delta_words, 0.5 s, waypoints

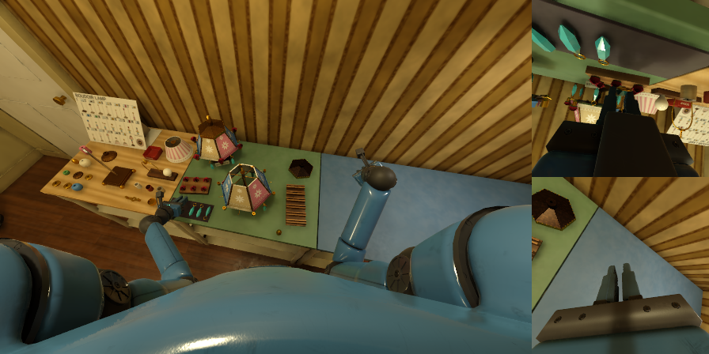R 401 609 416, 28 74 62, 75 -57 33, 13. L -419 818 387, 14 61 78, -99 4 14, 17. Base. Camera 885, 0 84 54, 100 0 0

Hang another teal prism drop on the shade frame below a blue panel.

R left 1 away 1 tipaway 0 L right 40 up 70 away 50 tipnear 22 cw 23 tipright 10 close 5 B500500500
